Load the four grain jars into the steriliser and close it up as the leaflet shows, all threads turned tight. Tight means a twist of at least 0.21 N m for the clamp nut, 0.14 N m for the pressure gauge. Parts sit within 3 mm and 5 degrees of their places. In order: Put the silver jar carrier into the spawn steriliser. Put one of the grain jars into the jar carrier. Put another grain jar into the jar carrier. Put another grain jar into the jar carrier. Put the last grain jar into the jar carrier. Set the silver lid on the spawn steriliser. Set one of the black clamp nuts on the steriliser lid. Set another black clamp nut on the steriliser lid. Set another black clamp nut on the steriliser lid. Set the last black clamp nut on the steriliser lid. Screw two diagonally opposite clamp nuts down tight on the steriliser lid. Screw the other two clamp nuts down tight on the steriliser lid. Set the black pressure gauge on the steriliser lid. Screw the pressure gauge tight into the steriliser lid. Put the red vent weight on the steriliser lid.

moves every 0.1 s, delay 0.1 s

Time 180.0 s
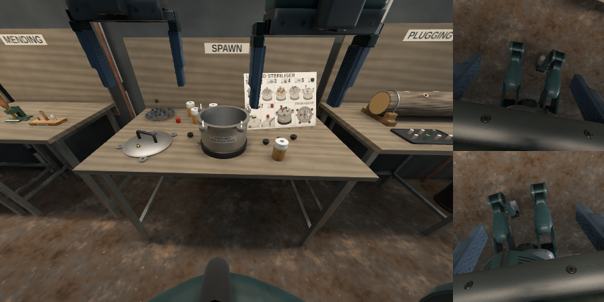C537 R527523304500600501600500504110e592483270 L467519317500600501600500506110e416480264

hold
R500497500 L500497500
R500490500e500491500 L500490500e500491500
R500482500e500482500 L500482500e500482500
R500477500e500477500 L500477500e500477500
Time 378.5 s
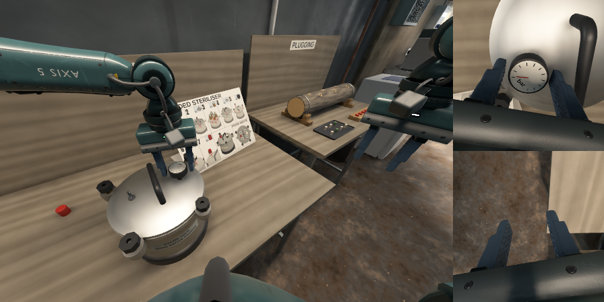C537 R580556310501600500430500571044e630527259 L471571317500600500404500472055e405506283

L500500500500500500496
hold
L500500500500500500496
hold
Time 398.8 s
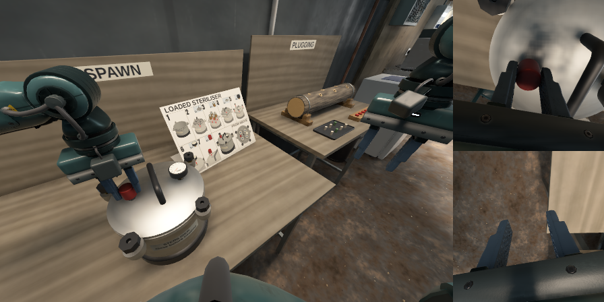C537 R580556310501600500430500571044e630526259 L446574301500600500584500555028e380530270

hold
hold
L499504501500500500512
hold
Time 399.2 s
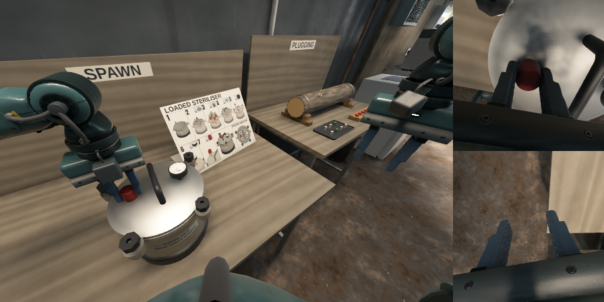C537 R580556310500600500430500571044e630526259 L446575301500600500584500555028e379531269

hold
hold
hold
hold
L500484500e502491500
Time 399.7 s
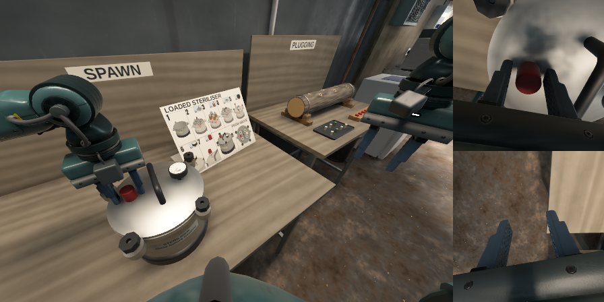C537 R580556310501600500430500571044e630526259 L446576301500600500584500555040e379531269

L500469500500500501516e503484500
L496459499e502482497
L488459499500500500530
L474465499
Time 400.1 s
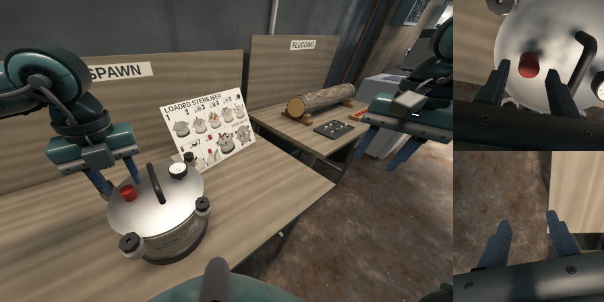C537 R580556310501600500430500571044e630526259 L445565301499600500584501555050e380526269

L461474498500501500522
L459481498
L465485498499500500500
L479491499
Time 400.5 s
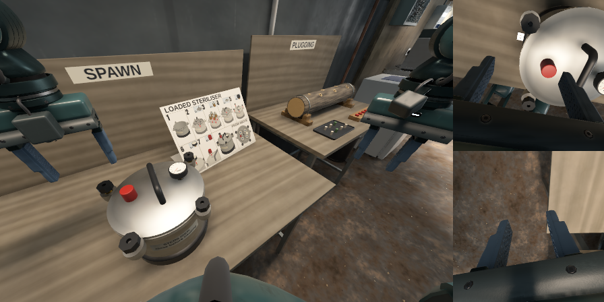C537 R580556310501600500430500571044e630526259 L432553301500600501584500554081e376526260

hold
hold
hold
hold
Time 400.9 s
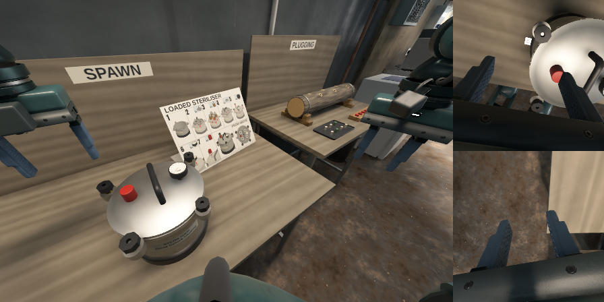C537 R580556310501600500430500571044e630526259 L426550300500600500584500554081e374527257

hold
hold
hold
hold
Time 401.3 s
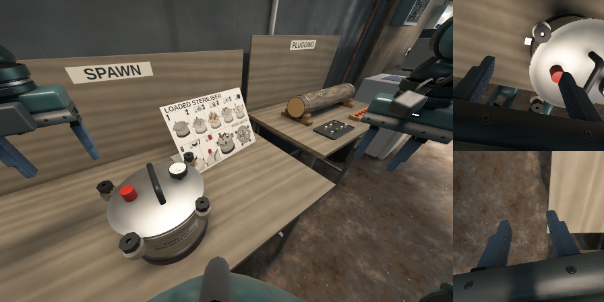C537 R580556310501600500430500571044e630526259 L426550301500600500584501554081e374527257

hold
hold
hold
hold
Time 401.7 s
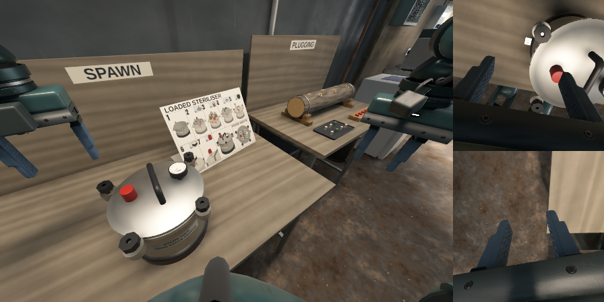C537 R580556310501600500430500571044e630526259 L426550301500600500584501554081e374527257

done
